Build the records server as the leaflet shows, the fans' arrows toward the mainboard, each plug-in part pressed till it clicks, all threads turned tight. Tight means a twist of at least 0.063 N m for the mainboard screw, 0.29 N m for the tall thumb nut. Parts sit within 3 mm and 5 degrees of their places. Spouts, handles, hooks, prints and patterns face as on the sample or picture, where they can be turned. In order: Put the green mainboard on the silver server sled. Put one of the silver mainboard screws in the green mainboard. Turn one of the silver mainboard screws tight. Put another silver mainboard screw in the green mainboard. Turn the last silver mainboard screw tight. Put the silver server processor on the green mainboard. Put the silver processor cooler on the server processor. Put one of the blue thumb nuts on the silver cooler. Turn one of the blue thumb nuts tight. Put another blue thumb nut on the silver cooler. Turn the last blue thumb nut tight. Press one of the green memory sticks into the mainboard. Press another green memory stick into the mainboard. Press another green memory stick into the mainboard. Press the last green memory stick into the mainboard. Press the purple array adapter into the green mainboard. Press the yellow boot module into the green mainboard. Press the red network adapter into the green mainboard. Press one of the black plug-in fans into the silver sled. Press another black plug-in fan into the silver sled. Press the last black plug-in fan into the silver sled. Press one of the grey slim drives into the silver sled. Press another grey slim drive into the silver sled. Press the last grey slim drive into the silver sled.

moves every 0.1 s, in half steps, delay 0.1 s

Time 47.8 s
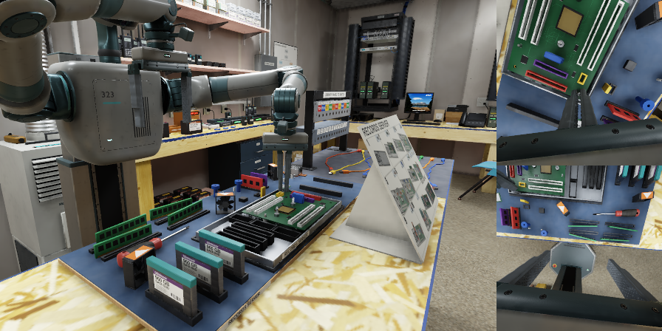C515 R446525435500600500437500422128e415472357 L525578462500600499400500506007e538493544

L494494500501454501500
L494494500500410500500
L497494500500376500500e500496497
L497496500500364500500
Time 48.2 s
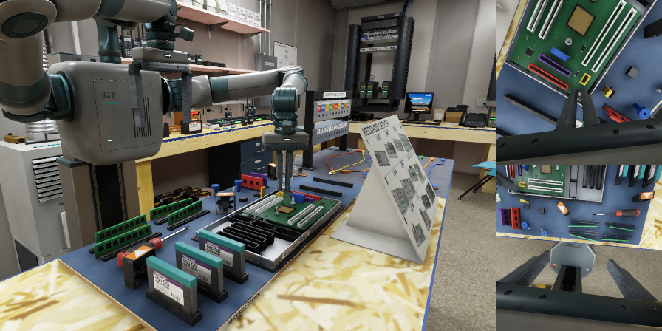C515 R446525435500600500437500422128e416472357 L525578462500600500401500484012e538493544

L497496500500360500500e499490493
L497496500500358500500
L497498500500358500500e500494497
L497498500500358500500
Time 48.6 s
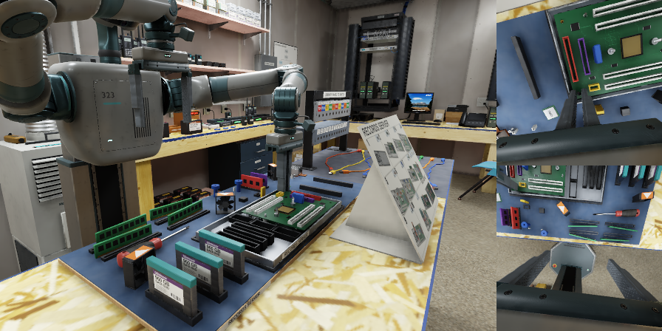C515 R446525435500600500437500422128e415472357 L525578462500600500444500417012e537492544

L497498500499358499500e499490496
L497498500499358499500
L497498500500360500500
L499498501500360500500e500494497
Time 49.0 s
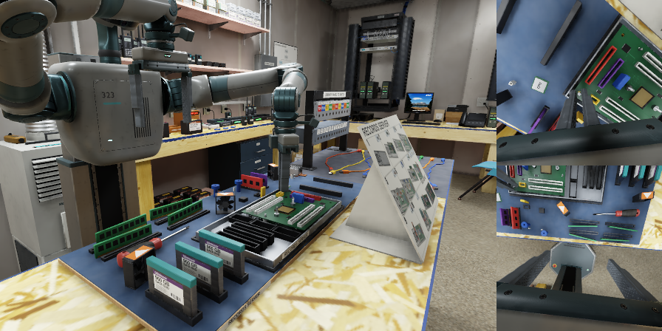C515 R446525435500600500437500422128e415472357 L525578462500600500524500403012e537491544

L499498501500360500500
L497498500500358500500
L497498500500358500500e499490493
L499498499500358500500
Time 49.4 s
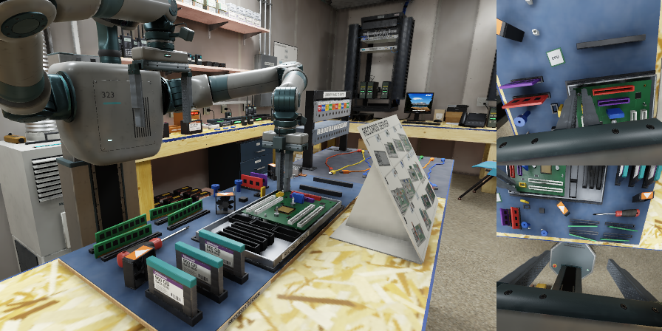C515 R446525435500600500437500422128e415472357 L525578462500600500593500462012e537490543

L499496499500358500500
L497498500500358500500e500494494
L497498500500358500500
L497498500500360500500
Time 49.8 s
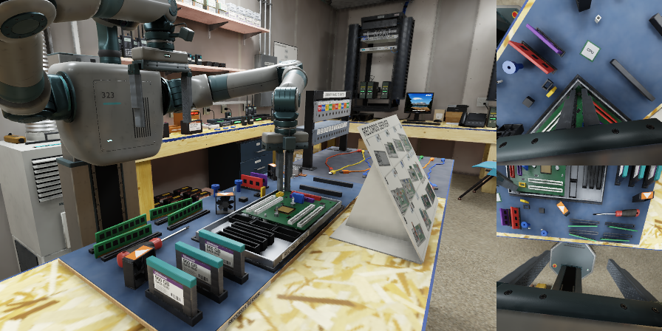C515 R446525435500600500437500422128e415472357 L525578462500600500590500544012e537488543

L497498500500360500500e499490496
L497498500500360500500
L497498500500358500500
L497498500500358500500e499490496
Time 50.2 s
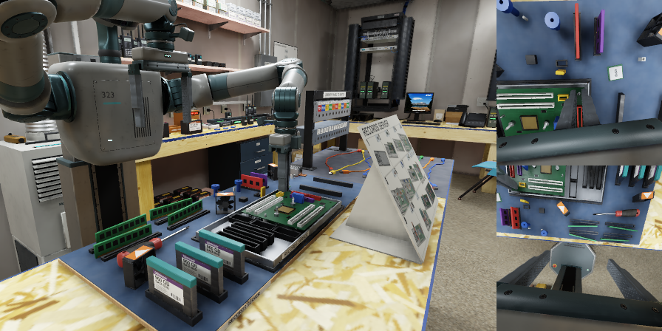C515 R446525435500600500437500422128e415472357 L525578462500600500538500592012e536487542

L497498500499358499500
L497496500499360499500
L497496500500360500500e499490496
L497498500500366500500
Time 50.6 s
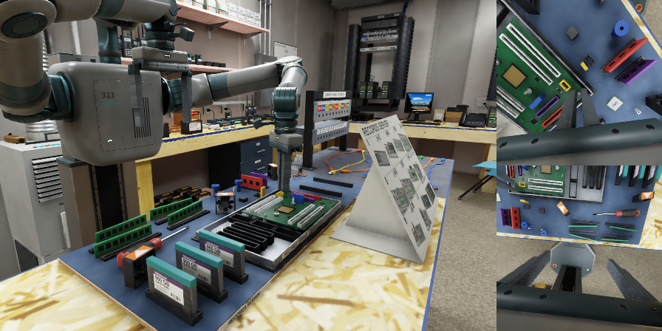C515 R446525435500600500437500422128e415472357 L525578462500600500457500590012e536485542

L497500500500404500500
L497504500
hold
hold
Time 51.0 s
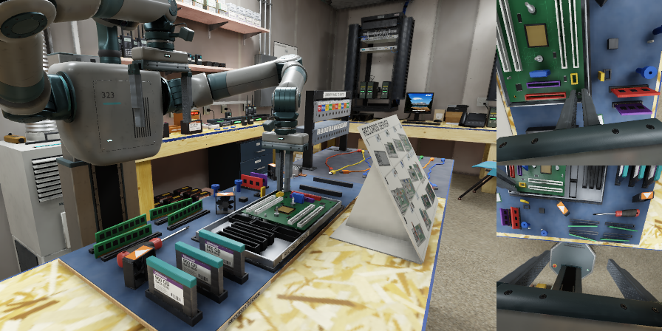C515 R446525435500600500437500422128e415472357 L525578462500600500413500549012e536484542

hold
hold
L497496500500512500488
L497496500500530500500
L497496500500568500500
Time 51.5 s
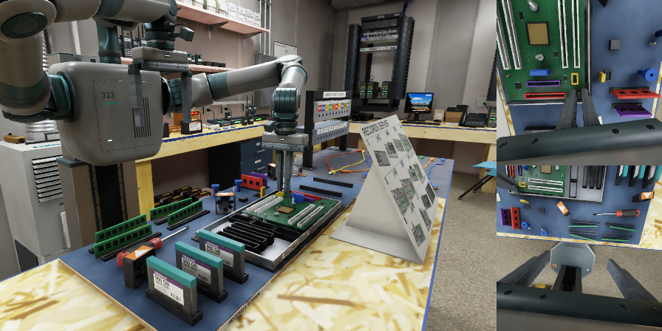C515 R446525435500600500437500422128e415472357 L525579462500600500414500551007e536485542

L497496500500604500500e501506499
L497496500500628500500
L497496500500638500500e501504499
L497496500500642500500
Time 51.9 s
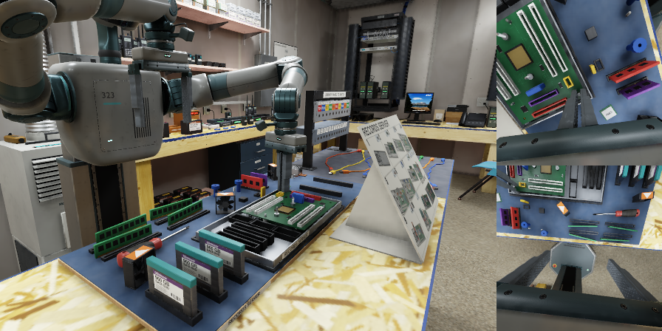C515 R446525435500600500437500422128e415472357 L525579462500600500449500586007e536486542

L497496500500642500500
L497496500500642500500e503512500
L497496500500642500500
L497498500500642500500e501504499
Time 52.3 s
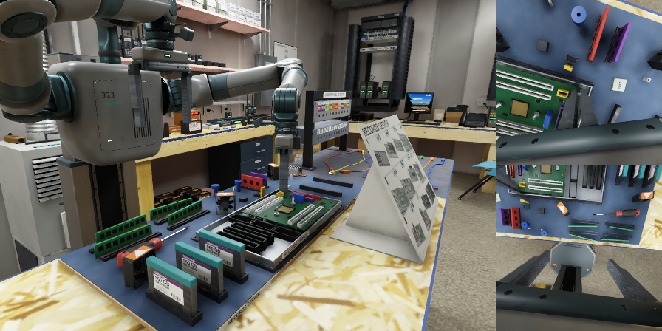C515 R446525435500600500437500422128e415472357 L525579462500600500529500596007e537487543

L497498500501642499500
L499498501500642497500
L499498501501644499500e503510500
L499498501500644500500
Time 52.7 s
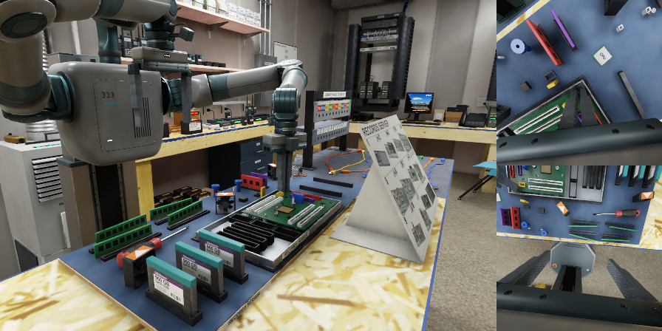C515 R446525435500600500437500422128e415472357 L525579461500600500591500542007e537488543

L499498501500642500500e501504499
L499498501500642500500
L499498501500642497500
L499498501500642497500e501506501
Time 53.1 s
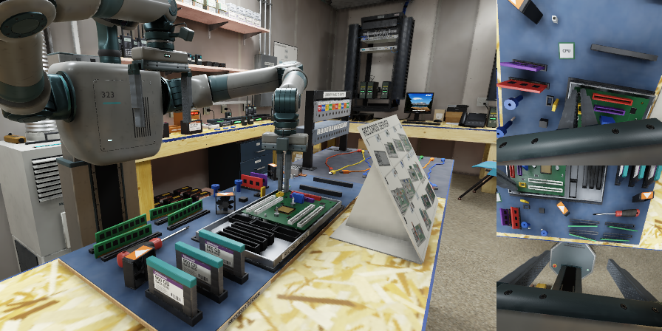C515 R446525435500600500437500422128e415472357 L525579461500600500592500460007e537490543

L499498501500642497500
L499498501501642499500
L499498501501644499500e501508496
L499498501500644500500
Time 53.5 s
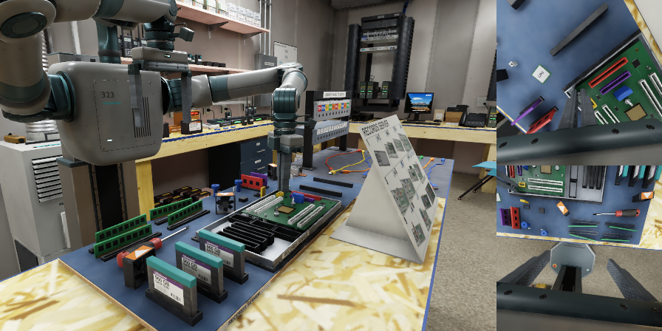C515 R446525435500600500437500422128e415472357 L525579462500600500532500405007e537491543

L500498500500642500500e501506499
L500498500500642500500
L500498500500642500500e501504499
L500498500499642499500
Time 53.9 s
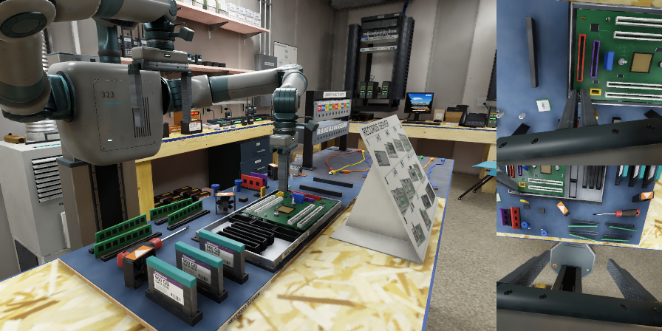C515 R446525435500600500437500422128e415472357 L525579462500600500450500413007e537492544

L500498500499642499500e500502497
L500498500500642497500
L499498499501610499500
L499498499501564499500
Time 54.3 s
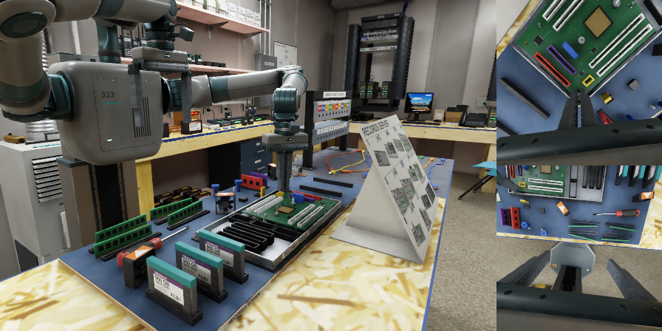C515 R446525435500600500437500422128e415472357 L525579462500600500402500479007e537493544

hold
hold
hold
hold
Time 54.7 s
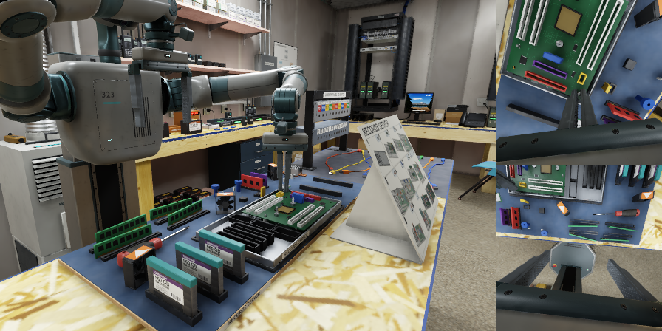C515 R446525435500600500437500422128e416472357 L525579462500600500400500507007e538493544

L499496499499500499510
L499496499499492499504
L497496500500454500500
L496494501500408500500e499492496
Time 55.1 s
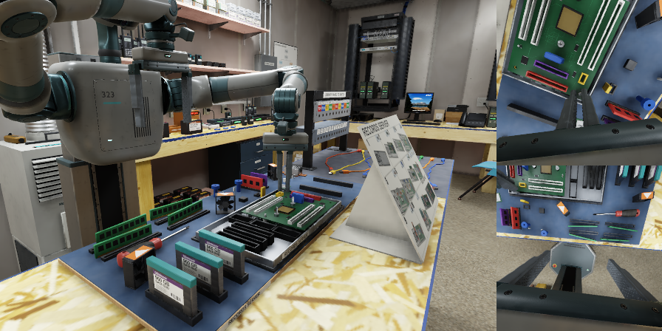C515 R446525435500600500437500422128e416472357 L526579462500600500400500505011e538493544

L496494501500376500500
L497496500500362500500
L497498500500360500500e500496494
L497498500500360500500
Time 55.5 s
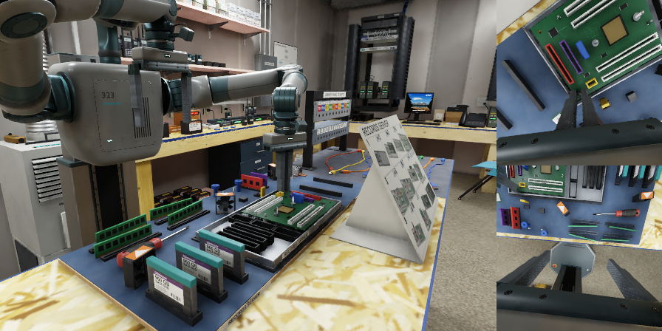C515 R446525435500600500437500422128e415472357 L525578462500600500421500439011e537492544

L497498500499360499500e500494497
L497498500499358499500
L497498500499358499500e499492493
L497498500500358500500
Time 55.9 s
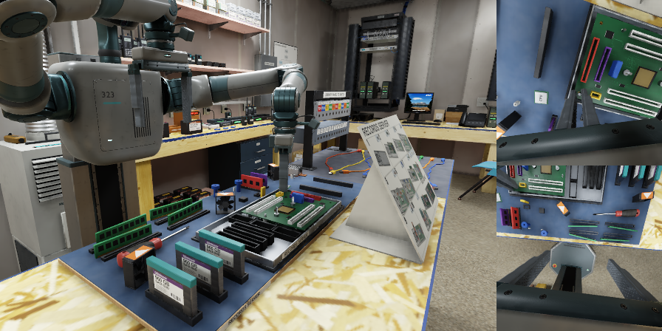C515 R446525435500600500437500422128e415472357 L525578462500600500492500400011e537491544

L497496500500360500500e499490493
L497496500500360500500
L499496499500358500500e500494494
L497498500500358500500
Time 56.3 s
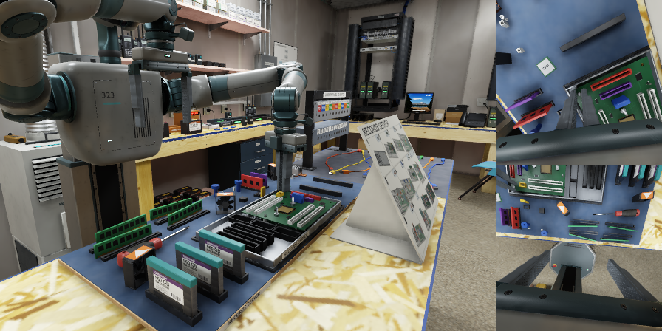C515 R446525435500600500437500422128e415472357 L525578462500600500568500427011e537490543

L499498499500358500500e500492494
L497500500500360500500
L497498500500360500500e499490496
L497498500500358500500
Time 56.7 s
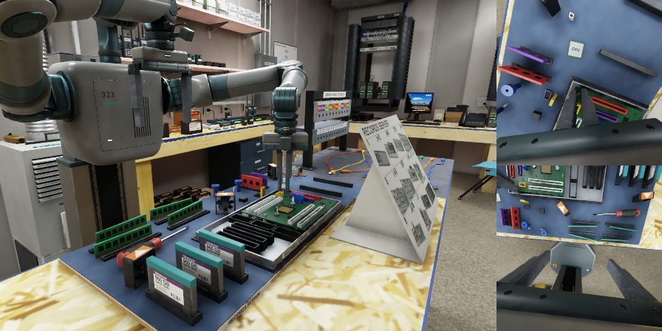C515 R446525435500600500437500422128e415472357 L525578462500600500600500501011e537489543

L497496500500358500500e499490496
L497496500500358500500
L497498500500360500500
L497500500500360500500e500494497
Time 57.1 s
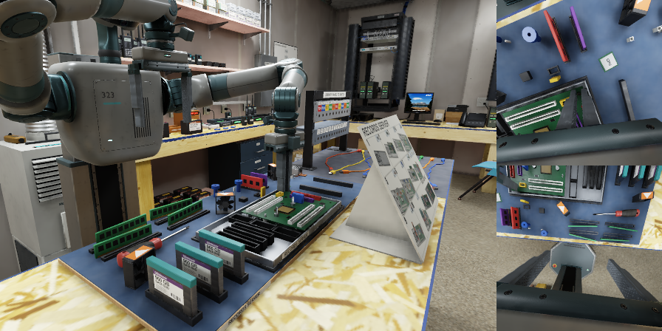C515 R446525435500600500437500422128e415472357 L525578462500600500558500582011e537487543

L497498500499358499500
L497498500499358499500e499490496
L497498500500358500500
L497498500500360500500e499488493
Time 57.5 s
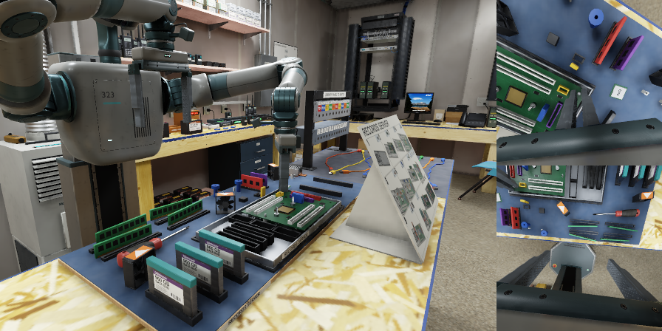C515 R446525435500600500437500422128e415472357 L525578462500600500489500599011e536486542

L497498500500360500500
L497496500499366499500
L497500500500404500500
L497502500e500498497
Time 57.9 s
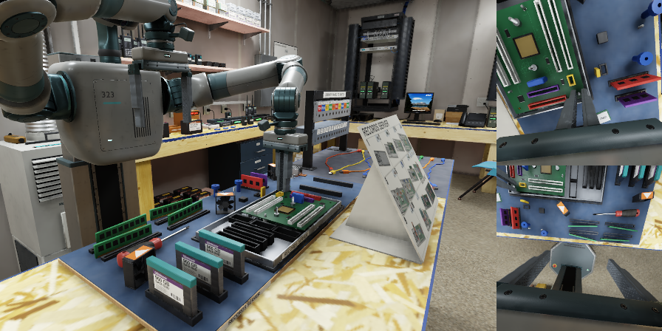C515 R446525435500600500437500422128e415472357 L525578462500600500420500561011e536484542

Le500498494
L497500500499496499500
hold
hold
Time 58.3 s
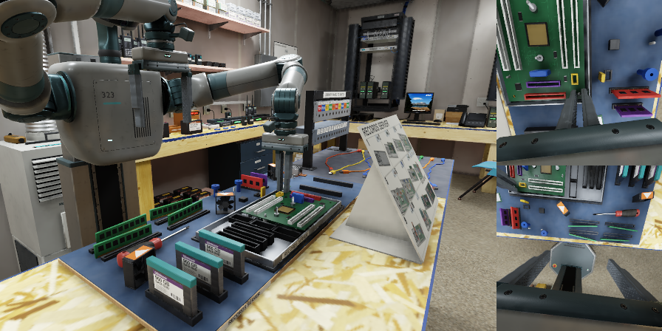C515 R446525435500600500437500422128e415472357 L525579462500600500413500549011e536484541

hold
L500498500500512500489
L499498499500530500500
L499498499500568500500
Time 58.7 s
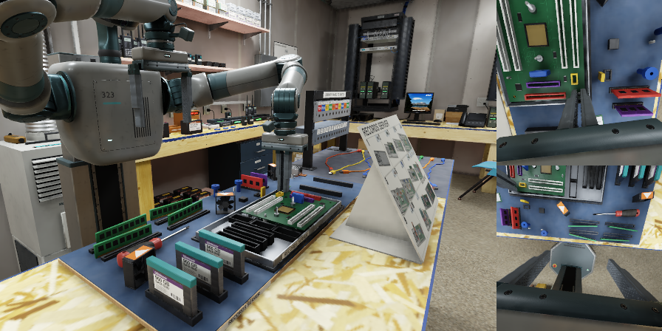C515 R446525435500600500437500422128e415472357 L525579462500600500415500552007e536484542

L499498499500604500500e501508496
L499498499500630500500
L497498500500640500500
L497498500501642499500e503508497
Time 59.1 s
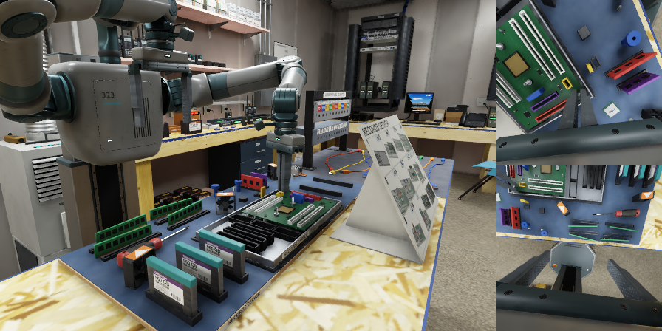C515 R446525435500600500437500422128e415472357 L525579462500600500459500591007e536485542

L497498500501642499500
L497498500501642499500
L499498501500642500500e501508499
L499498501500642500500
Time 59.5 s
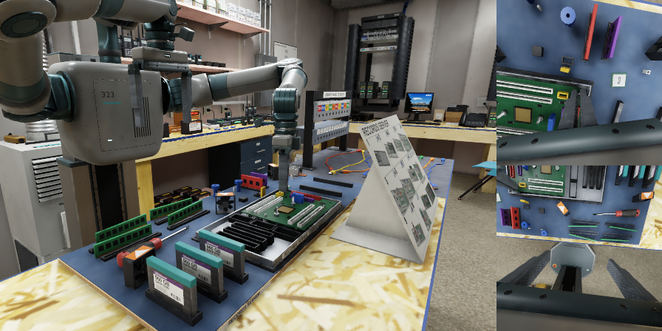C515 R446525435500600500437500422128e415472357 L525579462500600500541500591007e537487542

L499498501500642500500
L499498501501642499500e501506496
L499498501501642499500
L499498501501642499500
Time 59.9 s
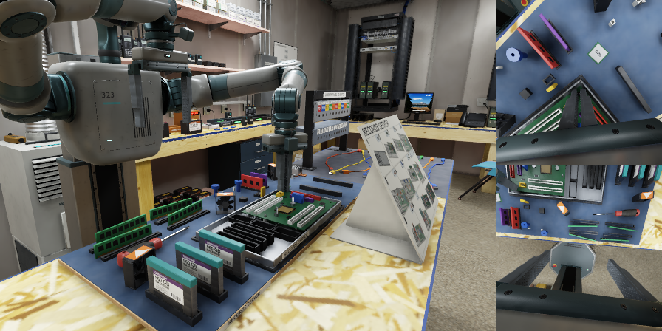C515 R446525435500600500437500422128e415472357 L525579461500600500598500521007e537489543

L499498501500642500500e501508499
L499498501500644500500
L499498501499644499500
L499498501499642499500e501506501
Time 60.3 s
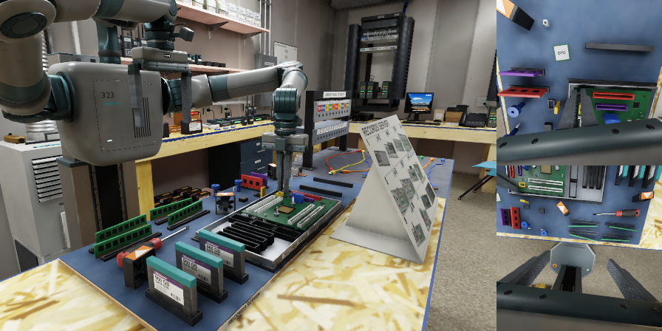C515 R446525435500600500437500422128e415472357 L525579461499600500580500440007e537490543

L500498500499642499500
L500498500500642497500
L500498500500642497500e501506496
L500498500500642497500
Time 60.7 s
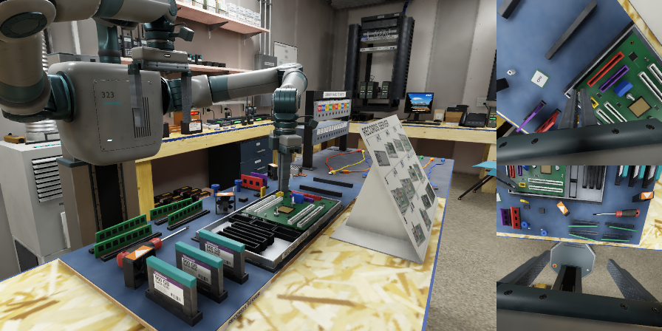C515 R446525435500600500437500422128e415472357 L525579462500600500520500402007e537491543

L500498500500642500500
L500498500500642500500e501506499
L500498500500642500500
L500498500499642499500
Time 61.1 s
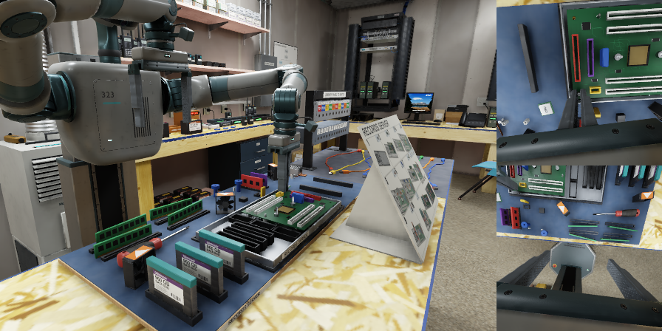C515 R446525435500600500437500422128e415472357 L525579462499600500440500420007e537492544

L500498500499644499500e500504497
L500498500499642499500
L500498500499610499500
L500498500500564500500
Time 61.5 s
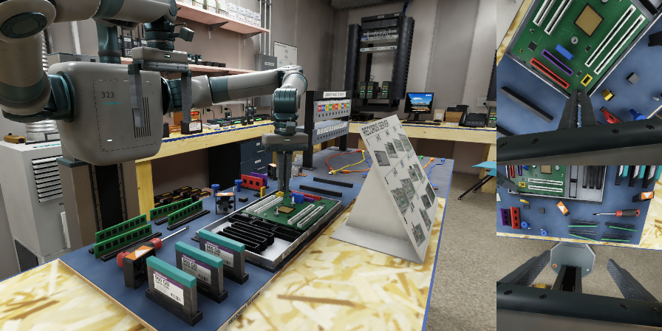C515 R446525435500600500437500422128e415472357 L525579462500600500400500490007e537493544

hold
hold
hold
hold
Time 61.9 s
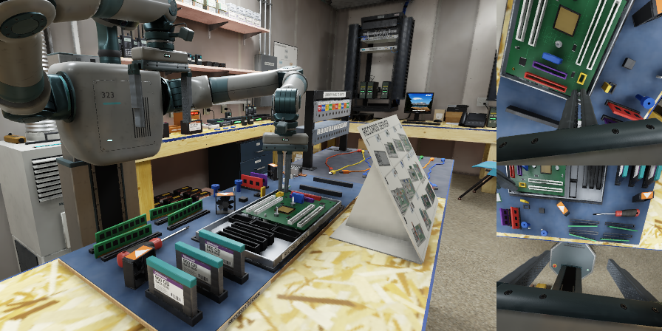C515 R446525435500600500437500422128e415472357 L525579462499600500400499509007e538494544

L499496499500498497510
L499496499500490497505
L494496500500452500500
L496494501500408500500e499490493
L497494500500376500500
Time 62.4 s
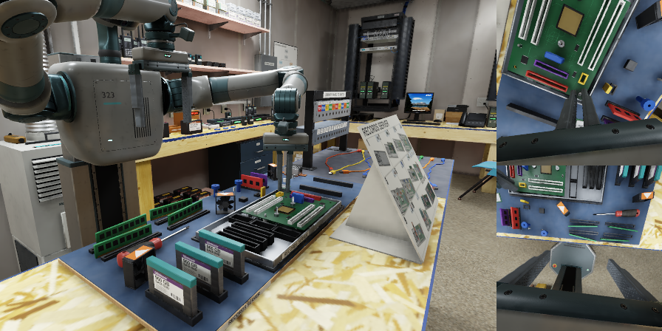C515 R446525435500600500437500422128e415472357 L525579462500600500400500494012e537493544

L497496500500364500500
L497498500500360500500e500496494
L497498500500360500500
L497498500500360500500e499490493
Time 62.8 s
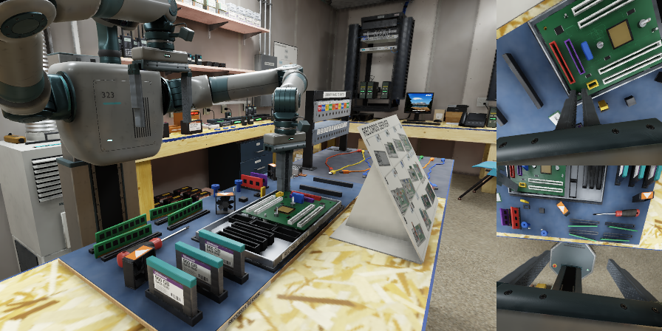C515 R446525435500600500437500422128e415472357 L525578462500600500426500432012e537492544

L497498500500360500500
L497498500500358500500
L497498500500358500500e500494497
L497498500500358500500
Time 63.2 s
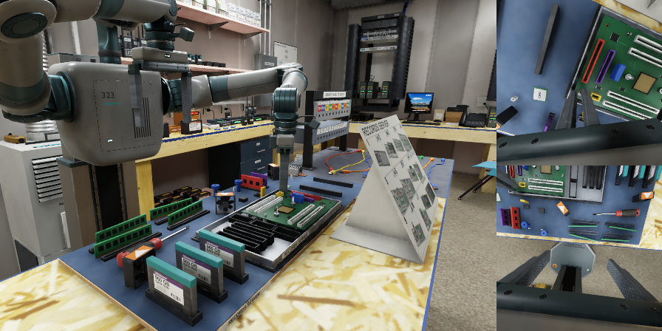C515 R446525435500600500437500422128e415472357 L525578462500600500500500400012e537491544

L497496500500360500500
L499496499500360500500e499492493
L499498499500360500500
L499498499500358500500
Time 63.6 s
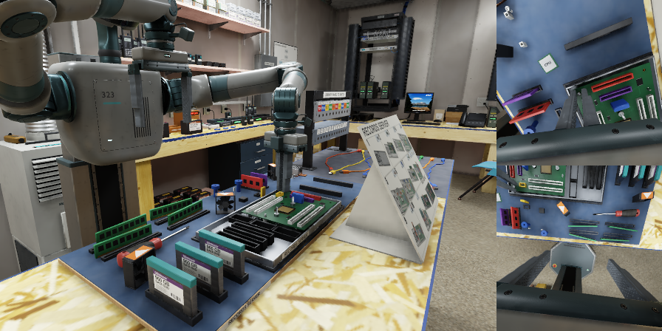C515 R446525435500600500437500422128e415472357 L525578462500600500574500433012e537490544

L499498501500358500500e499492490
L499498501500358500500
L496498501500360500500
L496498501500360500500e500496494
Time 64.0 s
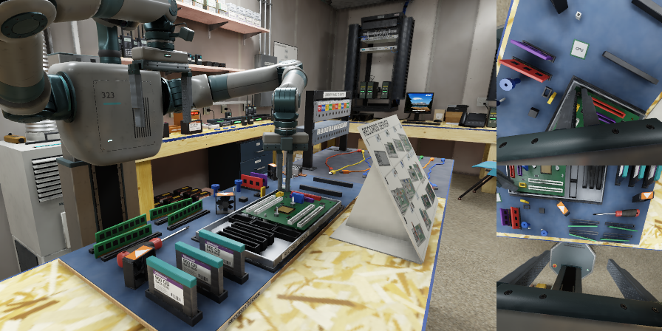C515 R446525435500600500437500422128e415472357 L526578462500600500599500510012e537488543

L497498500500360500500
L497498500500358500500e499490493
L497498500499358501500
L497498500499358501500e497488491
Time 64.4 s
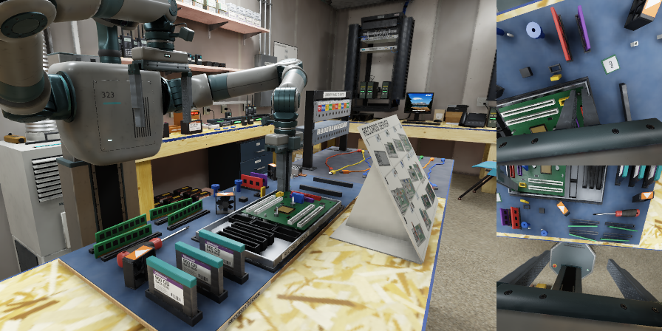C515 R446525435500600500437500422128e415472357 L525578462500600500560500580012e537487543

L497496500500360500500
L497496500500360500500
L499498499500360500500e499490493
L497498500500358500500
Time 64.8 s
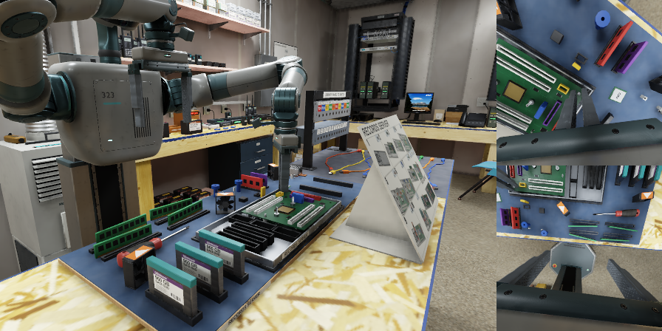C515 R446525435500600500437500422128e415472357 L525578462500600500471500596012e536485542

L497498500500366500500
L497500500500404500500
L497502500
hold
